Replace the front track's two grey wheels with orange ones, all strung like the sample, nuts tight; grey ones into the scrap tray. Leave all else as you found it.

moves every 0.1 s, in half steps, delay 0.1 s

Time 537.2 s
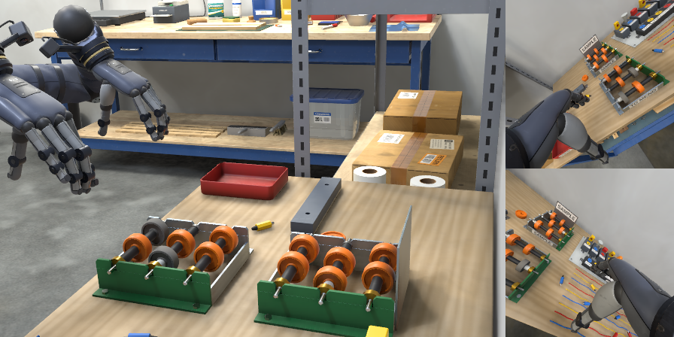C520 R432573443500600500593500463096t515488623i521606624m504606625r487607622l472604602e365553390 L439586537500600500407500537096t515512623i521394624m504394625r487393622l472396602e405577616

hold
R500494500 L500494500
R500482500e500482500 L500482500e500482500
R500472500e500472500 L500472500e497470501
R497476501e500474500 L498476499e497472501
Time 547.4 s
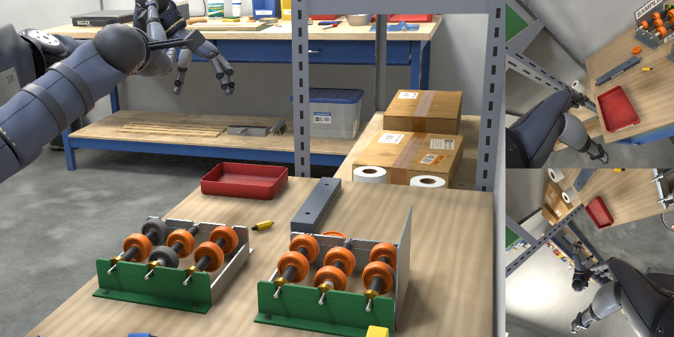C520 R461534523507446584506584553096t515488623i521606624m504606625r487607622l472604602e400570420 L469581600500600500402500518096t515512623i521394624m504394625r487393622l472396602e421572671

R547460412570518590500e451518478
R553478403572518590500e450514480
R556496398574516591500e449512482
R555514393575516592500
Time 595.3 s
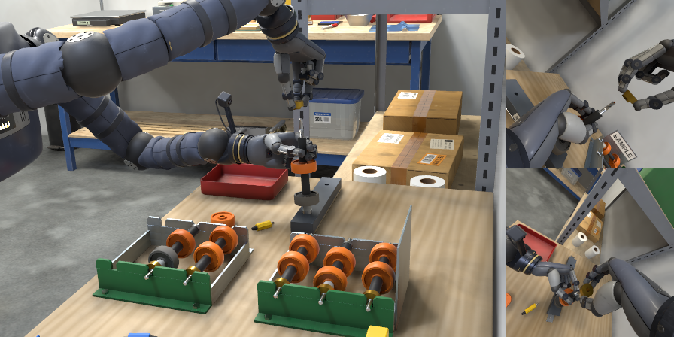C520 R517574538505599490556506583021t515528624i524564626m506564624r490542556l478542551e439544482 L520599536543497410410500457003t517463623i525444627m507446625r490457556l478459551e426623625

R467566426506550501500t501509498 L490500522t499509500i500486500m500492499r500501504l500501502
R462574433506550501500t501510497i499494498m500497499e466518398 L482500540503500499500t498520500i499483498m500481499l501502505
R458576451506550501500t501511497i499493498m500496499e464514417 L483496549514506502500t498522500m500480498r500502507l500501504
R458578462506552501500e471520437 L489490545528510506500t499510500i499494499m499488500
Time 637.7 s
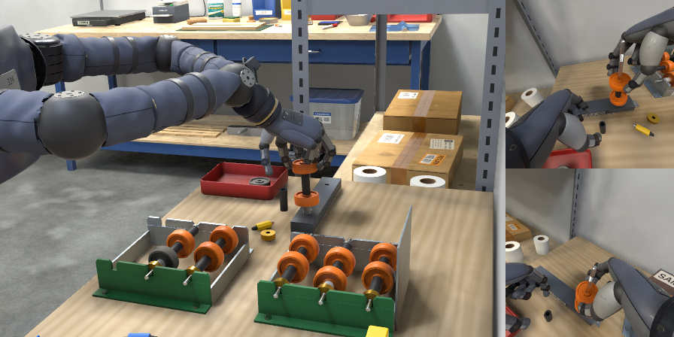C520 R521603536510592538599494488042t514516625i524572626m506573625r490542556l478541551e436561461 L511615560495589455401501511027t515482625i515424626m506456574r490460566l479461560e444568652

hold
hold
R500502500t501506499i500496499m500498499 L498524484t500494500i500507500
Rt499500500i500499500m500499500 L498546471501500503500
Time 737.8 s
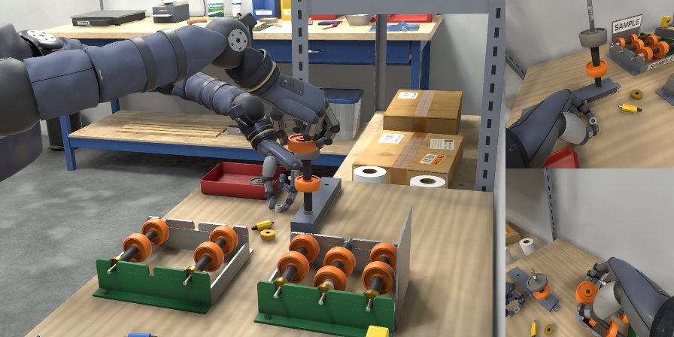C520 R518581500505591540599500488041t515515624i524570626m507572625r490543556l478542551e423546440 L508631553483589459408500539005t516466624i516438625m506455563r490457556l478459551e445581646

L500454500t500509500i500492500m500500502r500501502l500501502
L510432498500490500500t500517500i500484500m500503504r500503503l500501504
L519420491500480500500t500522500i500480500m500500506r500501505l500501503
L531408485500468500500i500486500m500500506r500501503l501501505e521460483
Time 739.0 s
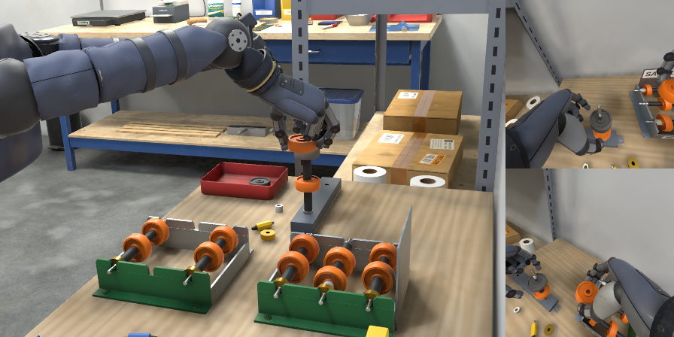C520 R518581500505591540599500488041t515515624i524570626m507572625r490543556l478542551e423546440 L521595538502589455400499495042t515492624i516414625m506456574r490459564l478461559e456566629

hold
hold
hold
hold
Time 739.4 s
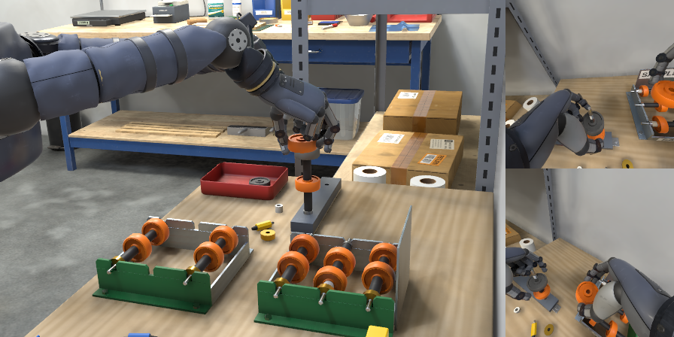C520 R518581500505591540599500488041t515515624i524570626m507572625r490543556l478542551e423546440 L521596535502589455400500495042t515492624i516414625m506456574r490459565l478461559e457566626

Lt500495500i500506500
L498500499501500498500
Lt500495500
Lt500496500i500505500
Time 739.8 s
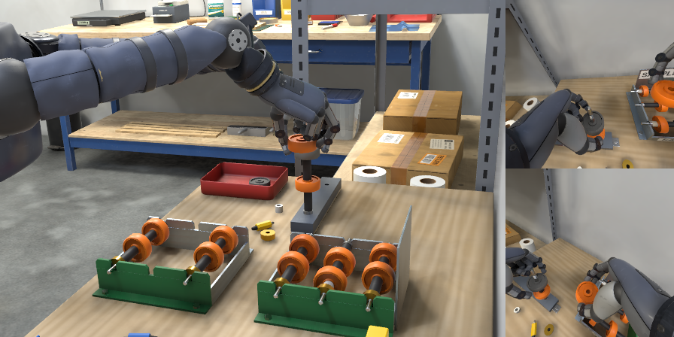C520 R518581500505591540599500488041t515515624i524570626m507572625r490543556l478542551e423546440 L521596535503589455400500495036t515488624i516420625m506456574r490459565l478461559e457567626

Lt500496500i500505500
Lt500497500i500505500
Lt500496500i500505500
Lt500498500i500502500
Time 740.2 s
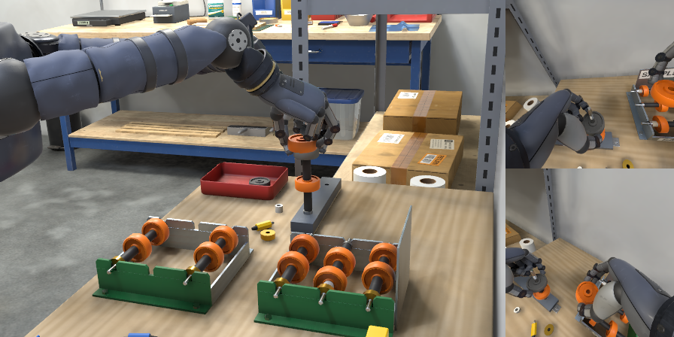C520 R518581500505591540599500488041t515515624i524570626m507572625r490543556l478542551e423546440 L521596535503589455400500495030t515485624i515424625m506456574r490459565l478461559e457567626

Lt500494499i500505499m500500499r500500499l501500499
L500496500t501489499i501510498m500500497r500500497l501500497
L500474500
L499448502t501488498i501512498m500500497r500500497l501500497
L499428502m500500497r500500497e504458495
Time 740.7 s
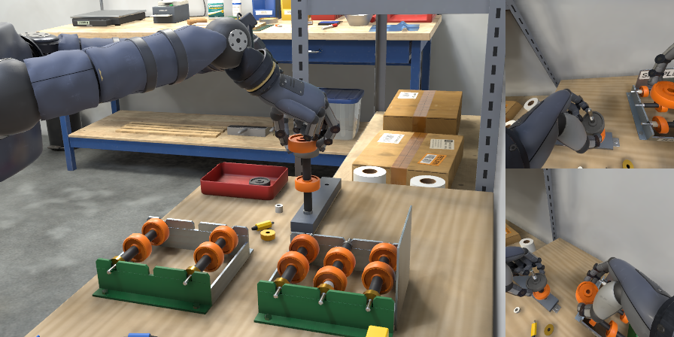C520 R518581500505591540599500488041t515515624i524570626m507572625r490543556l478542551e423546440 L521594535503589455400500495028t515483624i515425625m506456571r490459563l479461557e457566626

L500420500m500500497l500500498
L498430499m500500497r500500497l500500498
R500498504 L498446499
R504490526t500509499 L497454503m500500497r500499497l500499498
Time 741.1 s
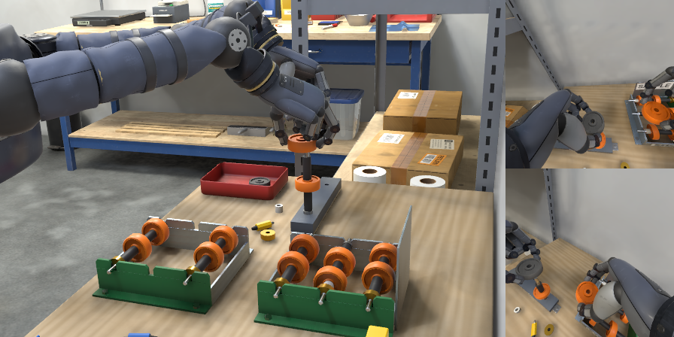C520 R518581500505591541599500488041t515515624i524570626m507572625r490543556l478542551e423546440 L521578535503589455400500495028t515483624i515426625m507456568r490460560l479461554e458557625

R507482553e522478534 L490464513500496500500
R510474581 L471506542500488500500m500500497l500499498
R513468595 L450548570500480500500m500499498r499499499
R511472585 L442570584497476501500
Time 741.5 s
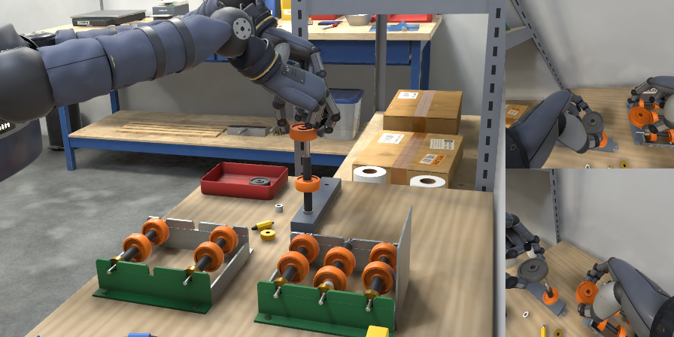C520 R519577511505591541599500488041t514515624i524570625m507572625r490543556l478542551e427542447 L518572539505589456400501491028t515483624i515425625m507456564r490459557l479460552e457555628

R507480560 L439574585499474502500
R503490528 L436576581502474501500r500499499l500499499e455528578
L435574579500474500500e450522574
L436574581500474500500
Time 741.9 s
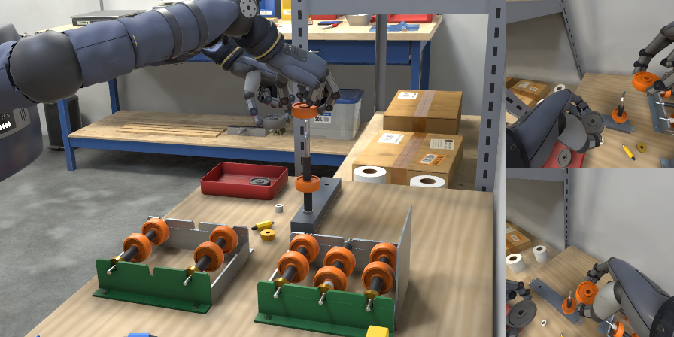C520 R521573525505591540599500488041t514515624i524570625m507572625r490543556l478542551e432540457 L505589558513589457404500471028t515483624i515426625m507455563r490458556l478459551e448562646

R498498499 L438576582502474501500
L439576585501474503500
L441572581499476502500
L450558565502480501500
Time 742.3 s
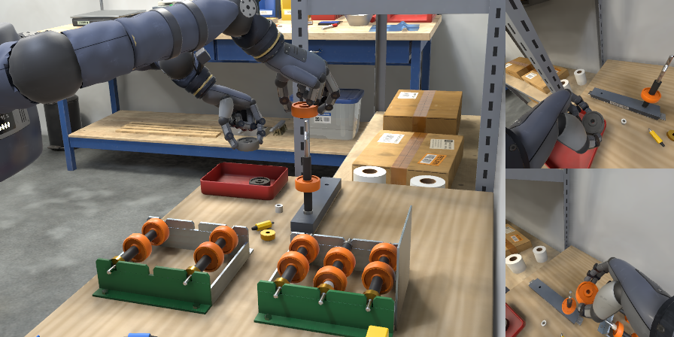C520 R521573524505591540599500488041t514515624i524570625m507572625r490543556l478542551e431540457 L491605576522589460412500453028t515483624i515426625m507455563r490457556l478458550e435568661

L462542547502486501500
L481522524
L495508507
L501500498500498500500
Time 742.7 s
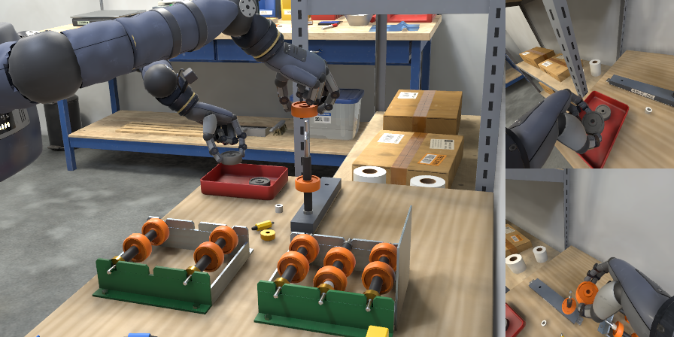C520 R521573524505591540599500488041t514515624i524570625m507572625r490543556l478542551e431540457 L483615587526589463418500443028t515483624i515426625m507455563r490457556l478458550e426570668

hold
hold
hold
R503502519498500499500 L499526502
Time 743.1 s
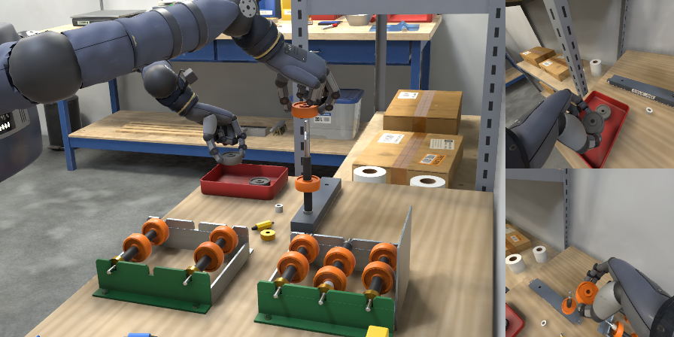C520 R521573524505591540599500488041t514515624i524570625m507572625r490543556l478542551e431540457 L483615587526589463418500443028t515483624i515426625m507455563r490457556l478458550e426570667

R505506537e511494529 L500552500
R506510546496498500500e513492536 L502560501
R506510542t502510499 L501554503
R502514525498500499500 L498540499
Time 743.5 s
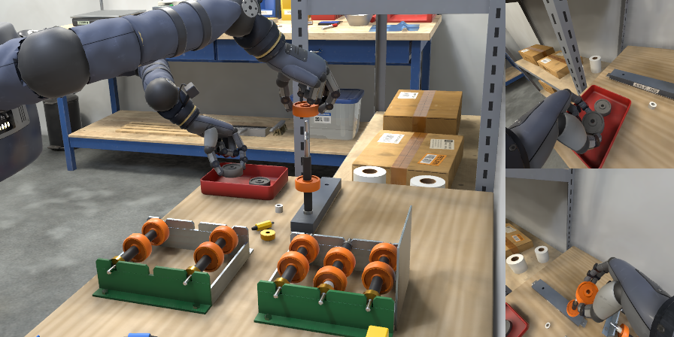C520 R522574531505592539599499488041t514515624i524570625m507572625r490543556l478542551e433539462 L483624587526589463418500443028t515483624i515426625m507455563r490457556l478458550e426574667

R499516506 L498524499
R499514497 L499510497
R499514497
R500514500
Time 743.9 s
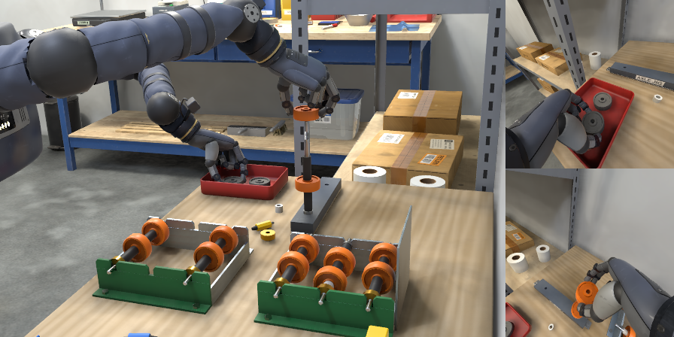C520 R522577534506592538599499488041t515515624i524570626m507572625r490543556l478542551e435540464 L483630587526589463418500443028t515483624i515426625m507455563r490457556l478458550e426576666

R499512502 Lt500489499
hold
hold
hold
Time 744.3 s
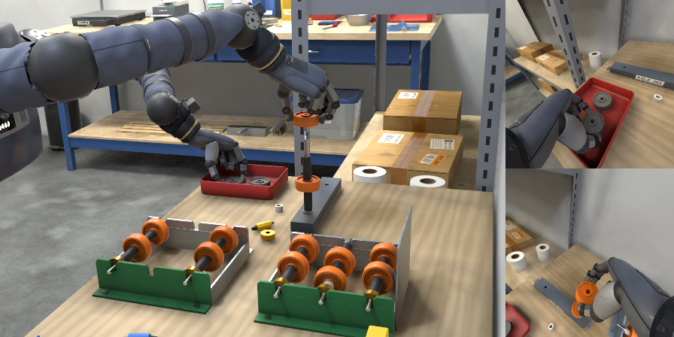C520 R522580534506592538599499488041t515515624i524570626m507572625r490543556l478542551e435542464 L483630587526589463418500443028t514483624i515426625m507455563r490457556l478458550e426576666

R500518500 L500502500t500494499i500506499
R499540502 Lt501500500i500500501
R499556502 L500502500t500502500i500498500
R501562498e503524497 L500496500t500503500i500498500
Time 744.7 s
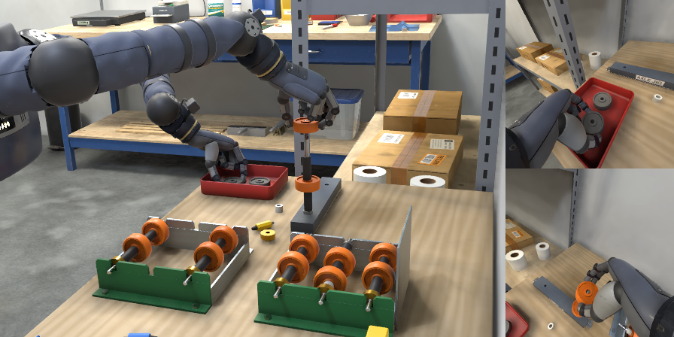C520 R522584534506592538599499489041t515515624i524570626m507572625r490543556l478542551e435544464 L483630587526589463418500443029t514484624i515425625m507455563r490457556l478458550e426576666

R500550500 L500476500t499504500i500497500e503482503
R498528499 L503454499500504500500t500505500i500494500m500501503r500501502l500501501
R498512499 L513454486500516500500m500501506r500503503l501502505
L525466472500528500500t501502500i500496500m500500506r500502506l500501504
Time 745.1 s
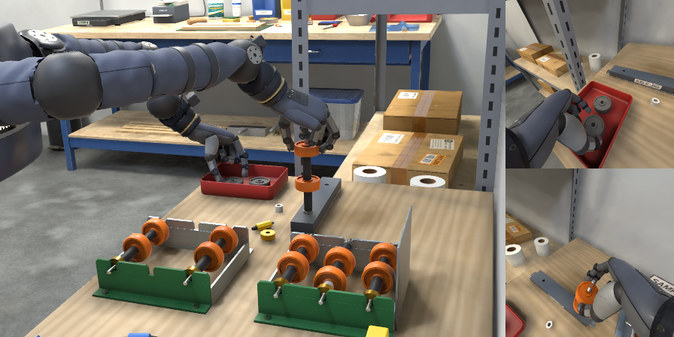C520 R522595534505592538599499489041t515515624i524570626m507572625r490543556l478542551e436548463 L483625587526589463417500444036t514488624i515421626m507455564r490458556l478459551e426573667

L539482460500538500500m500500506r500501504l501502504
L547498453500546500500m500500505l501501504
L548506449500550500500r500500502l501501504
L548506449500552500500m500500502r500500502l500500503
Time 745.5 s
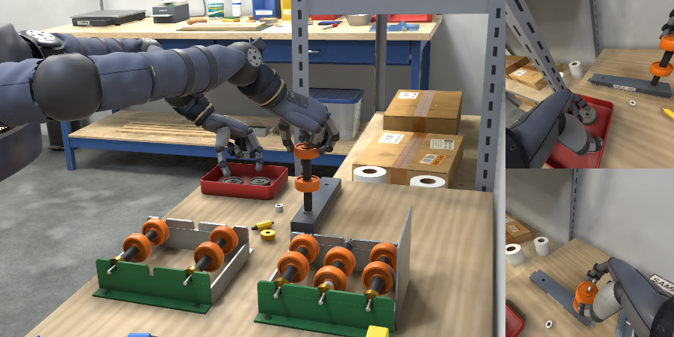C520 R522595534506592538599499488041t515515624i524570626m507572625r490543556l478542551e436548463 L491621578514589457405500468039t515490624i515417626m507456572r490460562l479461556e429571666

L548506449500552500500t500499500r500500502
L548506449500550500500r500500502
L549506447498550499500r500500502e545488456
L548506449498548499500r500500502
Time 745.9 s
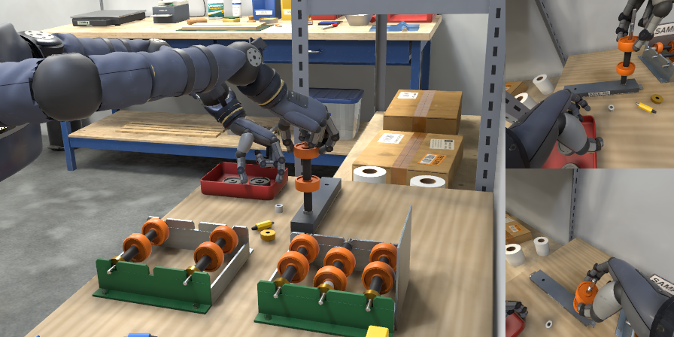C520 R522595534506592538599499488041t515515624i524570626m507572625r490543556l478542551e436548463 L501622567496589455400500507039t515490624i515417626m506456574r490460564l478461559e436571659

L540504459500540500500
L528504471500528500500
L515500485499516497500
hold
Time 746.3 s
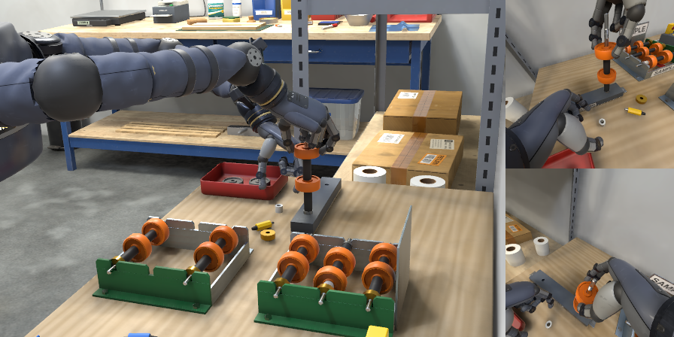C520 R522595534506592538599499488041t515515624i524570626m507572625r490543556l478542551e436548463 L510623558483589458407499537039t515490624i515417626m506456574r490460566l478461559e445570650

hold
Rt500510499m500497499
hold
hold
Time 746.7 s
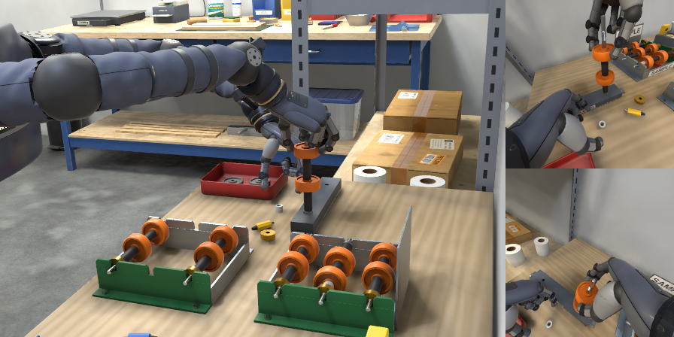C520 R522595534506592538599499489041t515515624i524570626m507572625r490543556l478542551e436548463 L510623558483589458408501539039t515490624i515417626m506456574r490460566l478461559e445570649

hold
Rt501505500i499497500m500498500 L493518486t500495500i500505500
R500502500t501500500i500499500m500499500 L486534472502498501500
R500502500t500499500i500501500m500501500 L490538474t500495500i500505500
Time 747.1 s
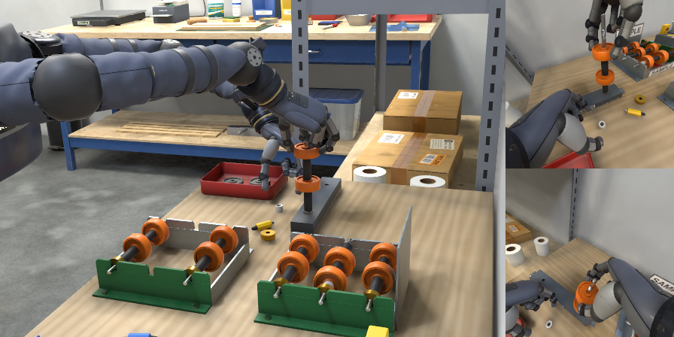C520 R522595534506592538599499489042t514515624i524570626m507572625r490543556l478542551e436548463 L510625557483589458408501539037t515489624i515418626m506456574r490460566l478461559e446571648

R500500496t500498500i500503500m500503500 L496534485t500496500i500505500
R495496476t500497500i500504500m500504500 L498520495t500497500i500506500
R491492455t500493500i500512500m500509500r500499502l500499501 Lt500497500i500506500
R484498441496498500500i500511500m500509500r500498505l501498505 Lt500496500i500506500
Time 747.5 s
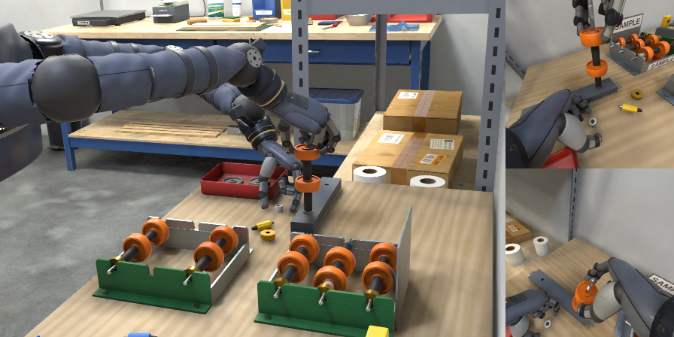C520 R522595532506592538599499488047t514512624i524573626m507575625r490543556l478542551e435548461 L508632553483589459408500538028t515483624i515425626m507456574r490460566l478461559e447574646

R475514441490496502500t501498500r500499504l500499503 Lt500496500i500506500
R461550465480492502500t501501500r500497504l501498503e486498472 Lt500496500i500506500
R446582489468488503500r500498504l501498503e497502492 Lt500496500i500506500
R440594502462486503500t500501500e503506503 Lt500496500i501506500
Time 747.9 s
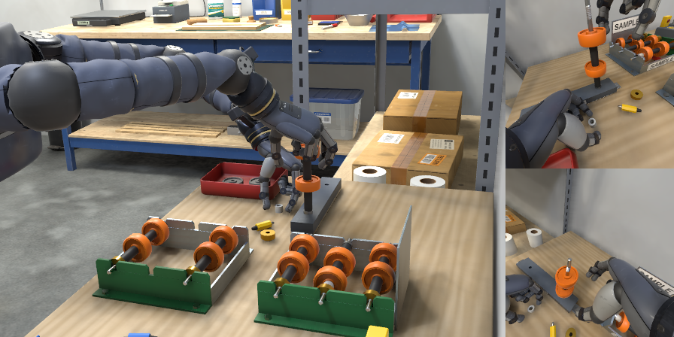C520 R516600521504595530600498492061t515508624i524584626m507584625r490541561l478540555e431548452 L508632552483589459408500538020t515478624i515432626m507456574r490460566l478461559e447574646

R442592503463486504500t500501500r500500502e508508512 Lt500496500i501506500
R452576501471488502500r500500502l500500502e508512512 Lt500496500i501506500
R465554500480492502500e508512512 Lt499495500i500506500
R482528501488496501500r500501501e505504509 Lt499495500i500506500
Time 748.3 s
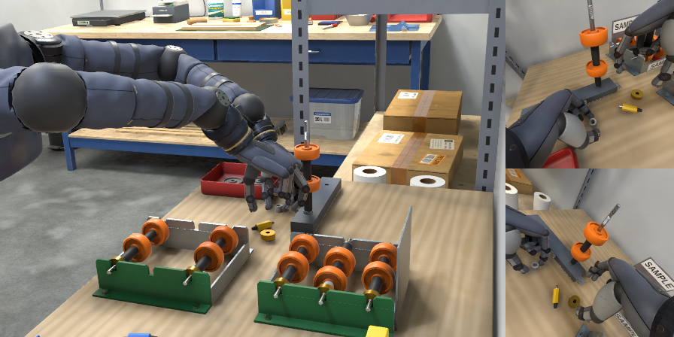C520 R504619520501600505600499502060t515509624i524584626m507584625r490540565l479538558e432550454 L508632553483589459408500538011t515474624i516440626m507456574r490460566l478461559e447574646

Rl500501501e502498505 Lt500495500i501506500
Lt500499500i500504499
Lt501495498i501507497m500500499r500500499l501500499
R500500500 Lt501490497i502510496m500500497r500500497l501500497
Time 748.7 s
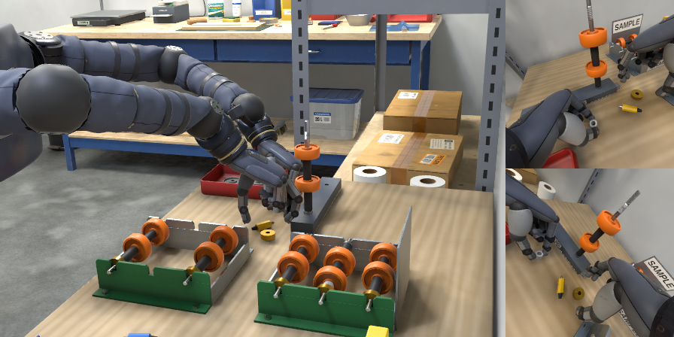C520 R502623520500600499600500504060t515509624i524584626m507584625r490540566l478539560e433551455 L508632553483589459408500538006t515471625i516444627m507456574r490460566l478461559e447574646

L500498500t501487496i502511495
L500480500m500500497r500500497l501500497
L500456500t502487497m500500497r500500497
L504430495499494502500m500500497r500500497l501499498e502466505
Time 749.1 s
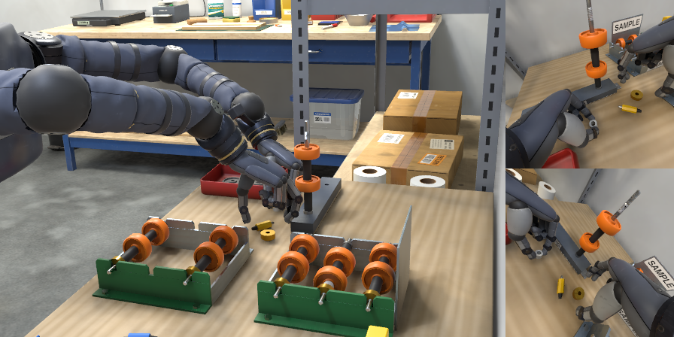C520 R502623520500600499600500504060t515509624i524584626m507584625r490540566l478539560e433551455 L508630553483589459408500538005t515470624i516445625m507456571r490460563l479461556e447573646

L508410491499488502500i502512496m500500497r500500497l500500498e507458499
L516398483500482500500e510456491
L524394475500474500500t501488497m500500497r500499497l500500498e519450476
L527392473500472500500
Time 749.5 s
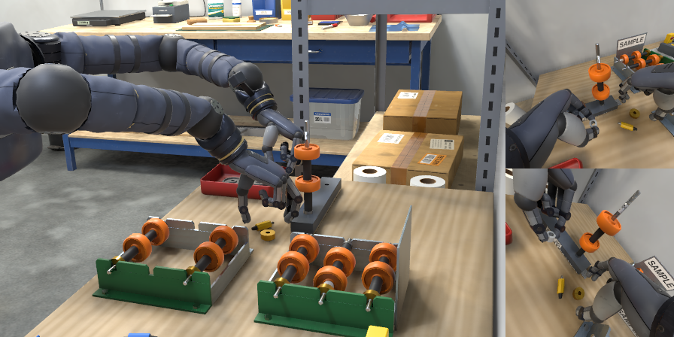C520 R502623520500600499600500504060t515509624i524584626m507584625r490540566l478539560e433550455 L510611551486589457405500530004t515470624i516445626m507456567r490460559l479461554e448565646

L527392473500470500500m500500497l500499499
L527390473500470500500
L526394474500472500500m500499498r499499499l500499499e517444455
L520416478501478498500e513450460
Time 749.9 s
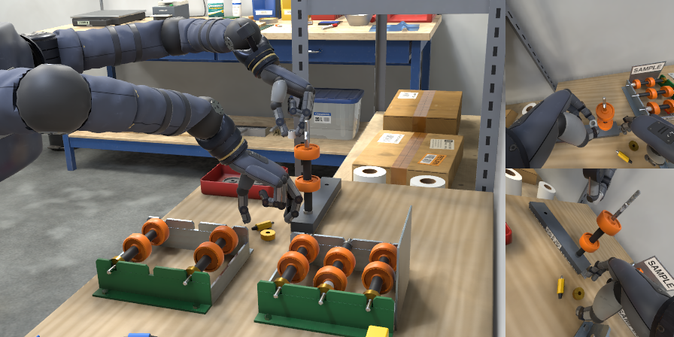C520 R502623520500600500600500504060t515509624i524584626m507584625r490540566l478539560e433550455 L517587545496589454400499508005t515470624i516445626m507456564r490459557l479460552e453554638

L514440484501484498500
L508470492500492500500r500498499l500499499
L503490499
hold
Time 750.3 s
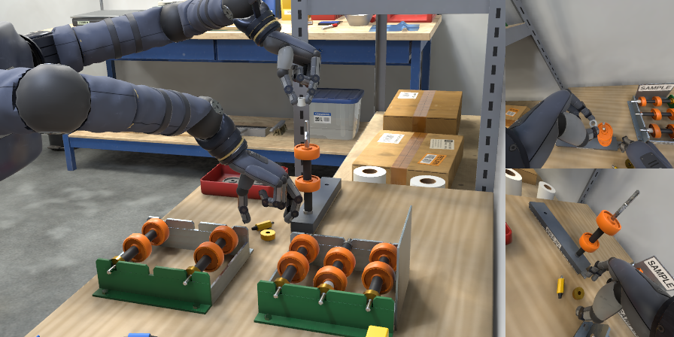C520 R502623520500600500600500504060t515509624i524584626m507584625r490540566l478539560e433550455 L521573541502589455400500495005t515470624i516445626m507455563r490458556l478459551e455546631

hold
hold
R498520499t500504500i500497500m499496500 L504508480501498498500
R497538501502500501500t500505500m499495500 L510516463502498496500
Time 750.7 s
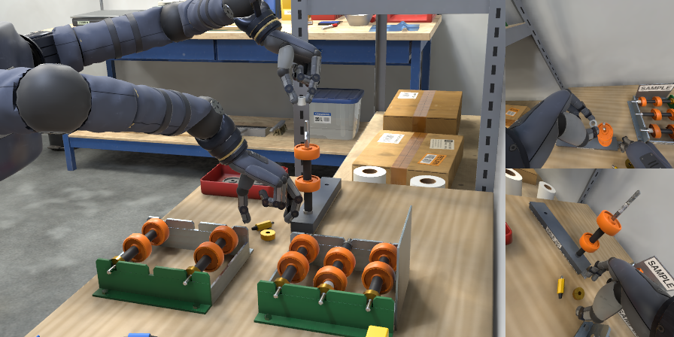C520 R502623520500600500600500504060t515509624i524584626m507584625r490540566l478539560e433550455 L521573541502589455400500495005t515470624i516445626m507455563r490457556l478459551e455546631

R500540500t500505500i500496500m500495500 L508520466
R501532498t500504500i500496500m500495500 L504522482499500497500
R499518502t500504500i500495500m500495500 L501520494
Rt500504500i500494500m500495500 L499514502
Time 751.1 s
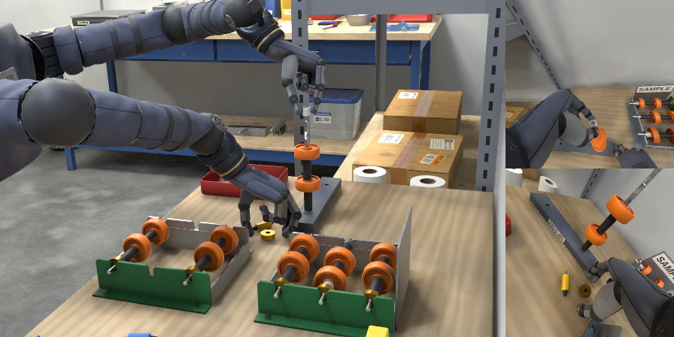C520 R502631520499600500600501504049t515514624i524580626m506578625r490540566l478539560e433555456 L523577535504589455400502494005t515470624i516445626m507455563r490457556l478459551e457548626

Rt500504500i500494500m500495500 L499514502
Rt500504500i500493500m500495500 L500514500
Rt500504500i500493500m500495500 L501508498
Rt500504500i500493500m500495500 L500502500
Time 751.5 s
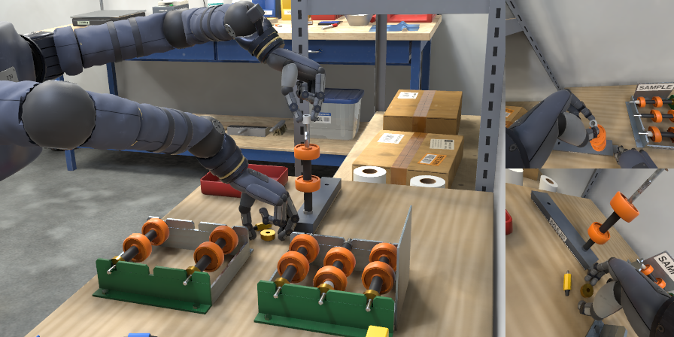C520 R502632520500600500600500504038t515519624i524572626m506571625r490540566l478539560e433556456 L523581535504589455400502494005t515470624i516445626m507455563r490457556l478459551e457550626

Rt500504500i500493499m500495500
Rt500505500i500493499m500495500
Rt499505500i500494500m500495500
Rt499505500i500495500m500495500
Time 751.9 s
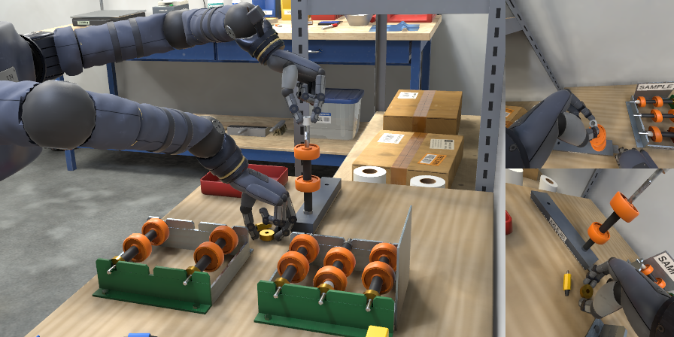C520 R502632520500600500600500504025t516524625i524563625m506565625r490540566l478539560e433556456 L523581535505589455400502494005t515470624i516445626m507455563r490457556l478459551e457550626

Rt500500499i499501500m500495500
Rt501503499i499497499m500499499
Rt501509498i499495498m500498498r500500499l501500499
R500496500t501512498i499494498m500497498r500500497l501500497
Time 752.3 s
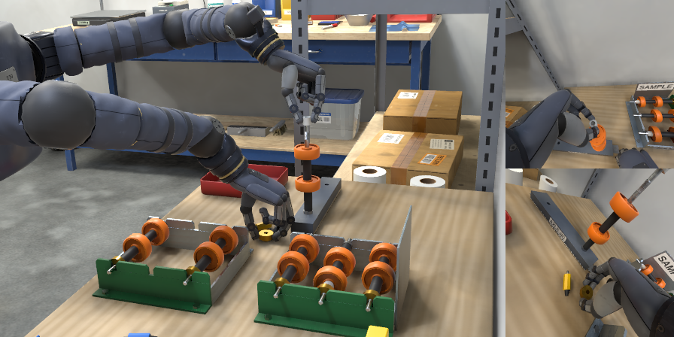C520 R502632520500600500600500504022t515524624i524562626m506561626r490540566l478539560e433556456 L523581535505589455400502494005t515470624i516445626m507455563r490457556l478459551e457550626

R500476500
R501450498i499494499r500500497l501500497
R508422492500492500500r500500497e489454486
R515400485500484500500t500509498r500500497l500500498e484444482
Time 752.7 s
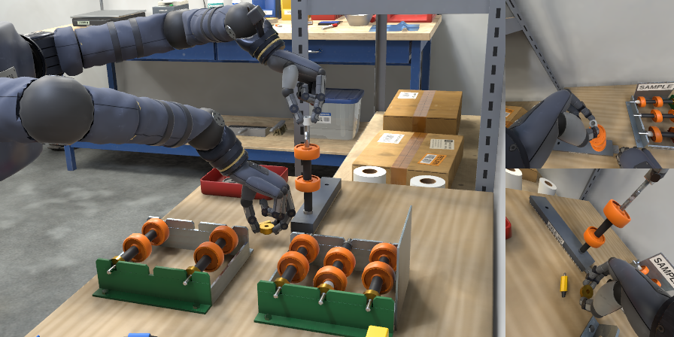C520 R502626520500600500600500504021t515526624i524561626m506562625r490540563l479539557e433553455 L523581535504589455400502494005t515470624i516445626m507455563r490457556l478459551e457550626

R526390476500478500500e479448478
R533386469500472500500t501511498i499493498m500495499r500500497l500500498e482460481
R536386463500468500500t501512497i499492497m500495498l500501498e485470485
R536386463500468500500t502513497r500501498l500501498e490474493
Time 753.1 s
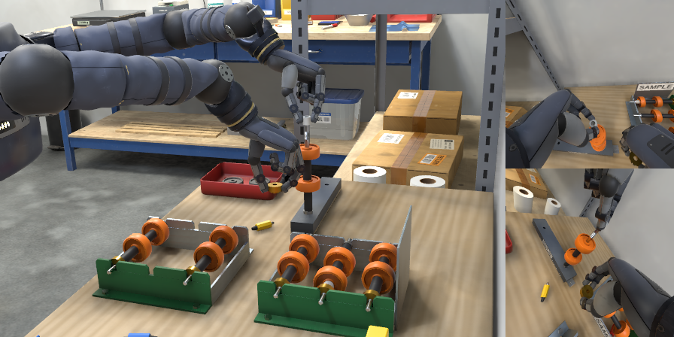C520 R507603515500600500598500520020t514526624i524561626m506562625r490540560l479539554e429542451 L523581535505589455400502494005t515470624i516445626m507455563r490457556l478459551e457550626

R535386465500468500500r500501498l500501498
R534390467500468500500
R529410473500474500500r499501499l500501499
R521434481500482500500
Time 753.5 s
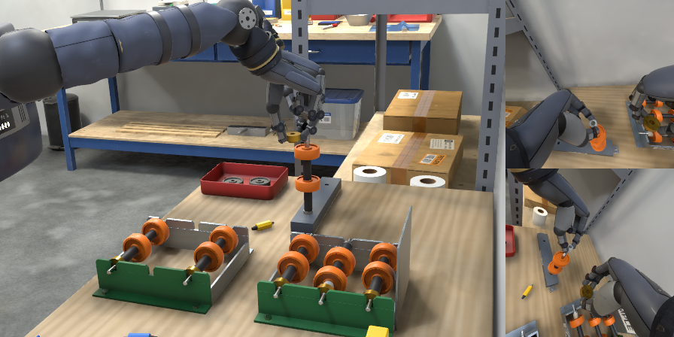C520 R515578507499600500590500543020t514526624i525561626m506561625r491541557l478541552e428538451 L523581535505589455400502494005t515470624i516445626m507455563r490457556l478459551e457550626

R511466490498490499500
R502490496r500502499
hold
hold
